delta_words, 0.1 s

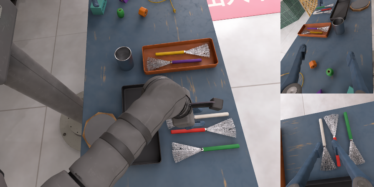R 126 594 146, 47 88 3, 6 1 -100, 28. L -187 520 649, 48 56 -68, -86 44 -25, 124. Camera 1484, -10 93 37, 99 11 0

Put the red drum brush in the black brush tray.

R right 3 down 15 near 26 tipaway 0 L right 0 tipaway 0
